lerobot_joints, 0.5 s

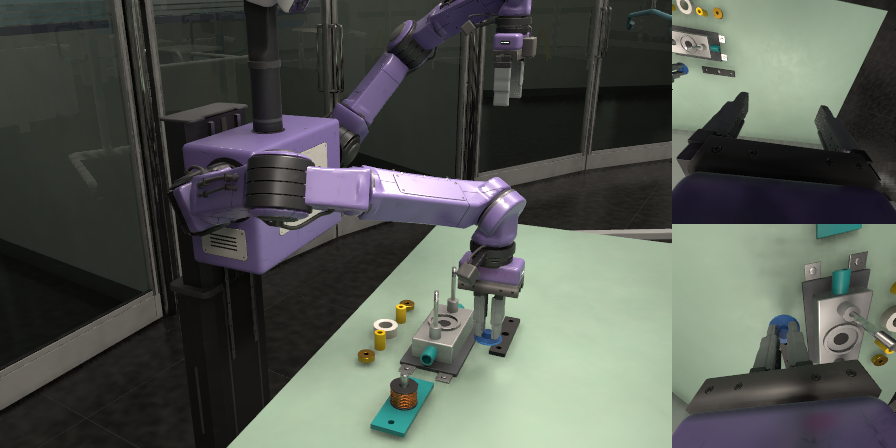R joints 114 30 61 85 -41 -91 -18, 561 -144 77, 1 0 -100, -100 -4 -1, 15. L joints 153 34 54 76 9 -139 86, 475 242 393, 0 0 -100, 0 100 0, 94. Torso joints 683. Base. Camera 793 -1079 609, -45 82 -35, 88 47 -3
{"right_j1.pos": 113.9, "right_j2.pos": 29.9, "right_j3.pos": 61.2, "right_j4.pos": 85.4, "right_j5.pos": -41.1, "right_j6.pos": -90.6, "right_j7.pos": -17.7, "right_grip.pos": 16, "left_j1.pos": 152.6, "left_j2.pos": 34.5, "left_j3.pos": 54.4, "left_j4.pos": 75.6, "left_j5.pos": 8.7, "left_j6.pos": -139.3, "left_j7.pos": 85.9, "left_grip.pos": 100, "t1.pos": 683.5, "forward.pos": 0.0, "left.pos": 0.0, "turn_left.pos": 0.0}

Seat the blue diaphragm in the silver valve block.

{"right_j1.pos": 120.8, "right_j2.pos": 32.7, "right_j3.pos": 59.9, "right_j4.pos": 105.3, "right_j5.pos": -42.5, "right_j6.pos": -86.3, "right_j7.pos": -4.8, "right_grip.pos": 11, "left_j1.pos": 152.5, "left_j2.pos": 34.5, "left_j3.pos": 54.4, "left_j4.pos": 75.5, "left_j5.pos": 8.6, "left_j6.pos": -139.2, "left_j7.pos": 85.8, "left_grip.pos": 100, "t1.pos": 683.9, "forward.pos": 0.0, "left.pos": 0.0, "turn_left.pos": 0.0}
